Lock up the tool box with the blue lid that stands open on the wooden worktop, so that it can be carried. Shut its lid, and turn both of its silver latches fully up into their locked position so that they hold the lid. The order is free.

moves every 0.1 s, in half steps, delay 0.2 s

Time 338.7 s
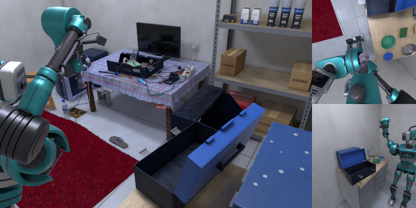C531 R442579411507599512580502440040e428573348

hold
R499494499
R496480496501500499500e512486495
R496462493e517468492
R499450496501500499500e512454492
R497444497501500499500e504450496
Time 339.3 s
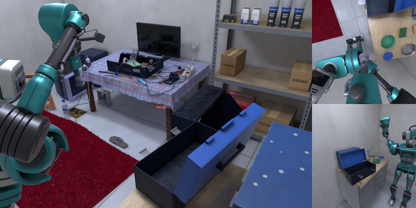C531 R441576410508599513580502440040e429572347

R497452497e502452493
R499462499e500454492
R501464501e500452492
R505470506499500501500e502450493
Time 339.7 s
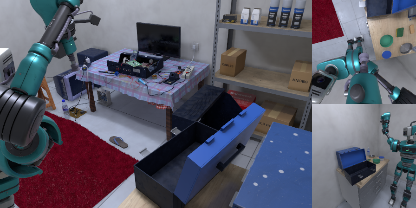C531 R441564409508599514580501440040e430561346

R507486510497500503500e503456497
R508500512e506480503
R505504506
R500502500500500500500
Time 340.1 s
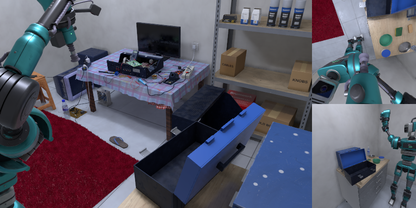C531 R442559411507599512580502440040e430550345

hold
hold
R500498500
R508502503503504500500
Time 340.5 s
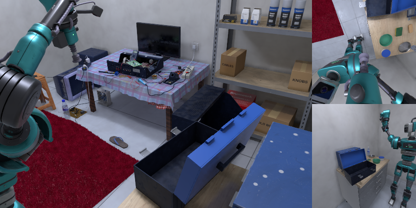C531 R442560411507599512580502440040e431550345

R521510508506510497500
R536520515510518493500e500504494
R553528522514524492500e499504493
R570536522519530491500e500506492
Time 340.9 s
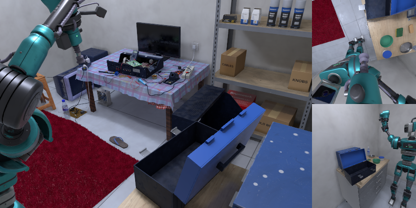C531 R445562413509599514577502436040e432551345

R586546521522536488500e502508490
R598554518525540485500e502510487
R607560509528542483500e502512487
R612566500529542481500e500514486
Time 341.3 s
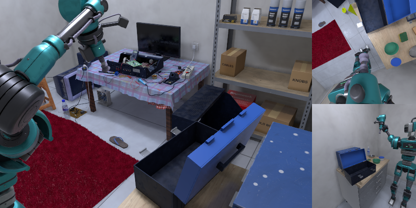C531 R462571418521595524559508420040e432552344

R612572491530542480500e502514485
R607576483532538478500e501516483
R597578475533534477500e499516482
R585582468533530477500e498516483
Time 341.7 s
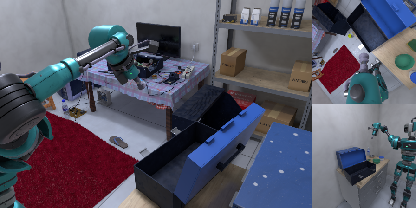C531 R486586417542584534533520408040e433555341

R566580463533524480500e496516481
R547578462535518484500e496516481
R528572463534512487500e495516483
R513568466534506490500e496514484
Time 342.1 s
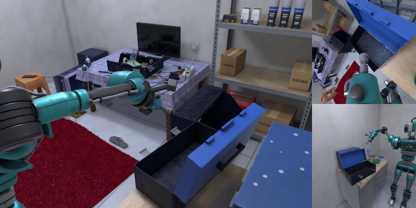C531 R504604410561566542519540410040e433558337

R497562470534504493500e496514487
R485554475534500496500e496512487
R477546481531498498500e498512489
R474536484527498500500e496512490
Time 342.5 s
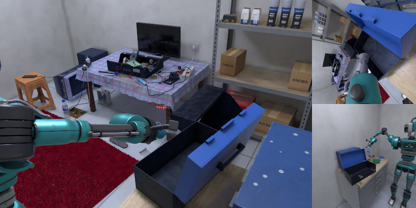C531 R505619403568549555518561423040e432562334

R474528486523496501500e497510491
R475522491520496501500e497508494
R480514494515498502500
R487508498510498502500
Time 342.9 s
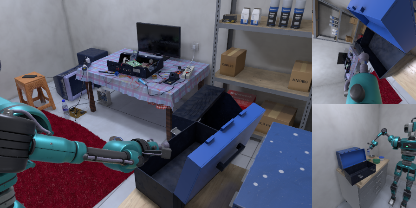C531 R499626400566537565520575437040e432564331

R494502500
hold
hold
R499504479504500496500
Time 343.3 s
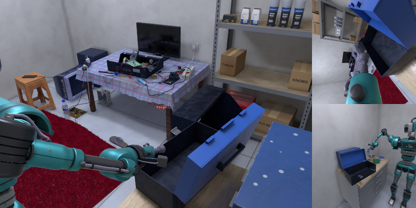C531 R497628399565533568520579442040e431566330

R501510458512500492500
R513518438519502488500
R531526430523502484460
R552530441525502482500
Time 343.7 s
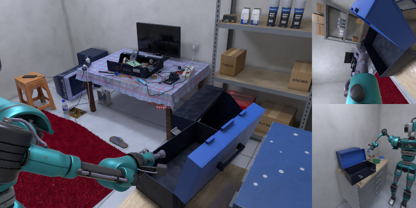C531 R497629393567526570524581447040e430567329

R568528459525502482500
R564520484517502486500
R551512505512502492500
R533504515
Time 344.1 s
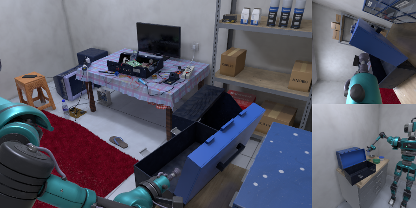C531 R509635382569505572534586462000e437578326

R521502516
R511500509
hold
hold
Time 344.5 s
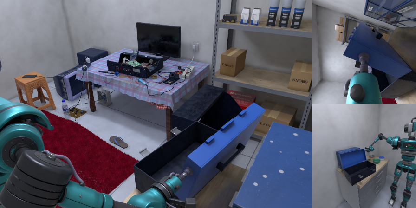C531 R516636384570500572536587465000e443584328

R493496507495500494500
R484492515488500487500
R475488526482500481500
R466486534478500477500
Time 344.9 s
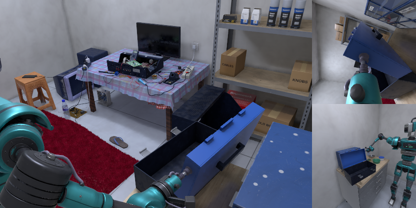C531 R515636385570500572538584462000e443584328

R462488538475500474500
R460492537474500472500
R462496535475498474500
R462500535474498475500e495512491
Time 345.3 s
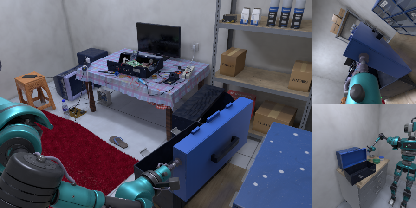C531 R508633392570500571552568448000e440584326

R462504535473500474500
R462508535474500472500
R462512535475500474500
R463514534475500474500
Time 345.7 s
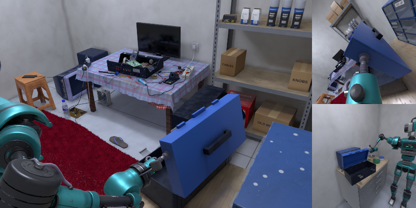C531 R499634400570500572564544437000e439586324

R465518533474500472500
R465522533473500474500
R466524531474500475500
R468528530475498474500
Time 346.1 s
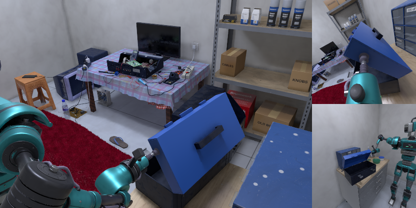C531 R492637408570500571571516431000e443590326

R469532529474498472500
R471534527473500474500
R472536526474500475500
R475538523475498474500
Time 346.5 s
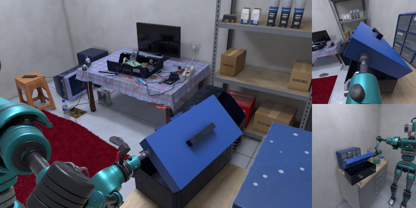C531 R485644414570500572571488431000e450595330

R477540522475500474500
R480542519474500475500
R482542516475498476500
R485540514478498477500
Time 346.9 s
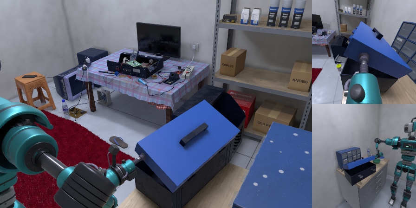C531 R480653419570500572566460436000e458602338

R490534510482500481500
R491528508484500485500
R494522505486500488500
R496518504490500490500
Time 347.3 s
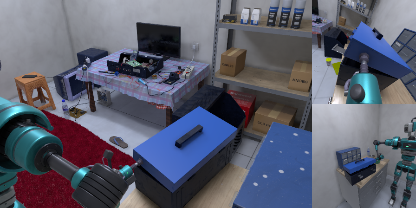C531 R477662422570500572558440444000e463610344

R497512503493500493500
R497508503496500496500
R499506501497500497500
R499504501
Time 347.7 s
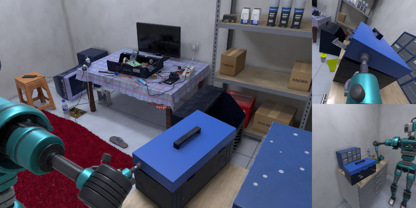C531 R476665423570500572553432449000e465613347

R499504501499500499500
R499504501499500499500
R499504501499500499500
R499504501499498499500
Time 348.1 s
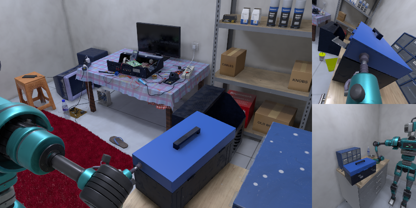C531 R476667423570500572551430450000e465614348

hold
R499502501497500500500
hold
hold
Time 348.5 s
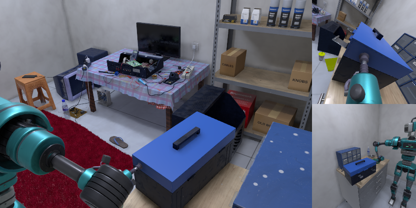C531 R476667423569500572551430451000e465615349

R499502501499500499530
hold
hold
hold
hold
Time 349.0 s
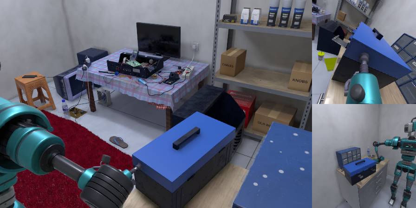C531 R476667423570500572550429451040e466615349

hold
R499500499
R486500494500504506500
R469504490500510511500
R455512501499516517500
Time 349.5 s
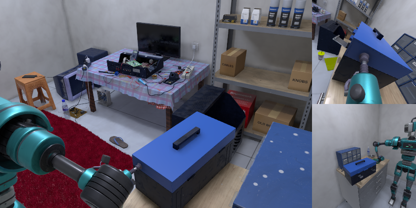C531 R475667423570500572551429451040e466615349

R450518517499520523500
R454522532499522528500
R459526544499522528500e513560567
R468530551499524528500
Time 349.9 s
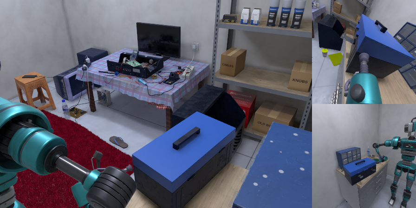C531 R466670425577512562554437445040e467621353

R478530556499524528500
R485530557498524527500
R495530559498524527500
R506530560499524528500
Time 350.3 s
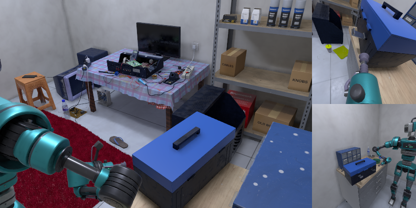C531 R459677436583530547556448435040e469633368

R515528557499524528500
R525526553499522528500
R537522548499522528500
R550516539499518523500
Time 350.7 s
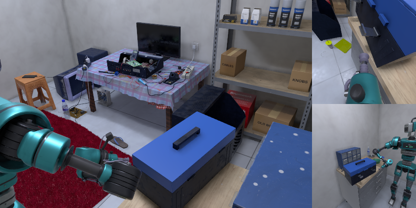C531 R461683449582548532553459426040e468641381

R557506529499512517500
R550490513
R534476501500502503500
R520462498
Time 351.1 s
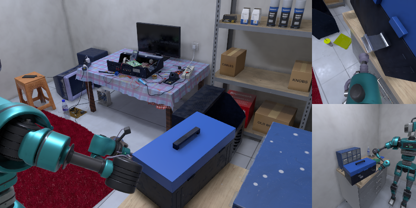C531 R472686457577560521549466420040e468640386

R513454499e512472492
R517456495
R520464489
R523474487
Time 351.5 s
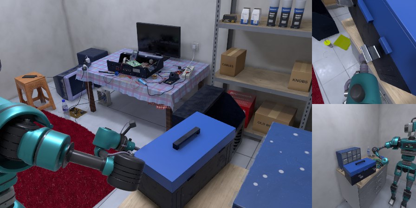C531 R477678457577561521549466420040e471635384

R520484487
R512492492
hold
hold
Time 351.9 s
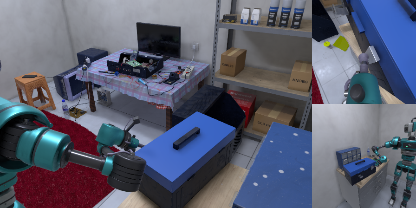C531 R481673454577561521549466420040e472630379

R500500500
R500500503
R494502517503504500500
R487506534506510500500
R495514551510518499500
R506520562514526498500
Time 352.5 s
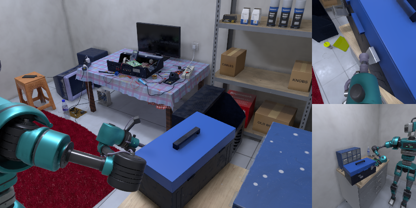C531 R481673455577560521548467419040e472631381

R517526566516528499500
R526528566518528499500
R536530562518530499500
R545530560517530498500
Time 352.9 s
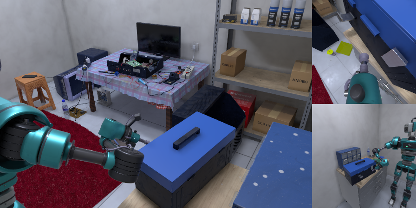C531 R482677468580558512532475409040e469638395

R550528557517528498500
R553524554517528498500
R558522550518528499500
R561518545516526499500
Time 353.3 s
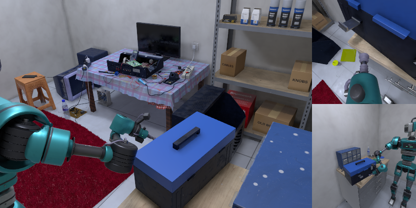C531 R492683481583556501510487401040e462643411

R564506536513520499500
R561496525507510499500
R545482510504504499500
R525470501
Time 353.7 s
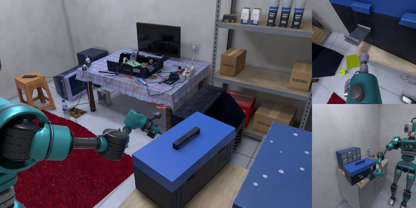C531 R505687491582556491490498401040e452643427

R519460496
R517456495
R519462491e525476485
R522472488e523480484
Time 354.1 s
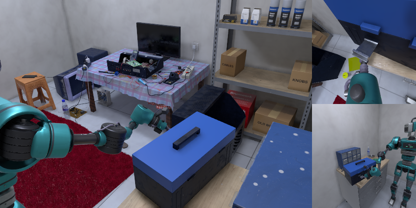C531 R512681492582556490488500401040e453640430

R523478487
R520486487
R513490491
hold
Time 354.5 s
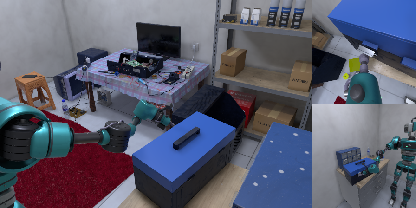C531 R516674490582556490489500401040e457636427

hold
hold
R484488501
R466472504
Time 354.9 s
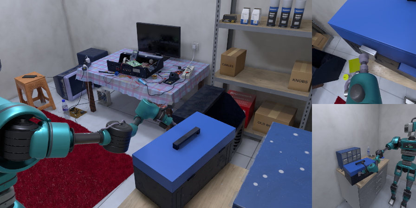C531 R517673489582556490488500401040e458635426

R452458507
R443446506
R443436506
R445430508
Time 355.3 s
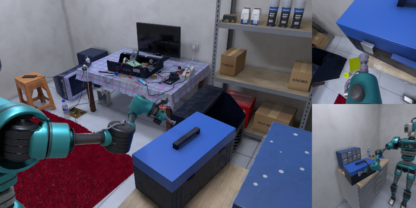C531 R509666490582556491489500401040e460634424

R453432505
R463440504
R476454503
R484468504
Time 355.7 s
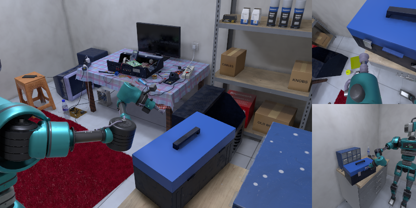C531 R498651491582556491489500401040e462631423

R491482503
hold
hold
hold
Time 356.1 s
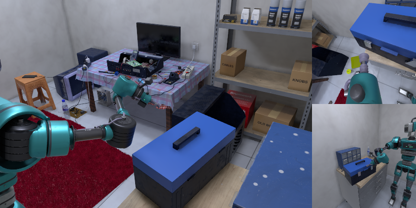C531 R495645492582556490488500401040e462628425

hold
hold
hold
hold
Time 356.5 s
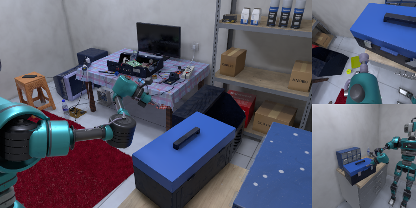C531 R495645492582556490488500401040e462628425

hold
hold
hold
hold
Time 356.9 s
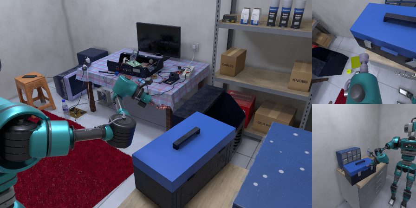C531 R495645492582556490488500401040e462628425

done
